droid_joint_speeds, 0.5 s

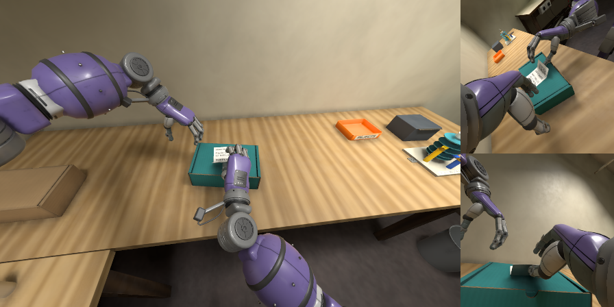R joints 27 11 -49 119 -69 -55 89, 488 8 116, 84 22 -50, 54 -33 78, 30, tips 15 24 124, 21 69 125, 4 69 125, -13 70 122. L joints 112 40 -89 73 -64 75 115, 557 157 135, 1 11 -99, 7 99 11, 71, tips 15 -4 124, 21 -90 125, 4 -89 125, -13 -90 121. Torso joints 441. Base. Head 0 46. Camera 163 0 475, 69 0 -72, 0 -100 0

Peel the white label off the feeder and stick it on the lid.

[0.02, -0.06, -0.01, -0.01, 0.01, -0.02, -0.06, 0.69, 0.000, 0.000, 0.000, 0.000, 0.000, 0.000, 0.000, 0.000, 0.000, 0.000, 0.000, 0.000, 0.00, 0.00, 0.00, 0.00, 0.00, 0.00, 0.00, 0.27, 0.000, 0.000, 0.000, 0.000, 0.000, 0.000, 0.000, 0.000, 0.000, 0.000, 0.000, 0.000, 0.000, 0.000, 0.000, 0.000, 0.00, 0.00]
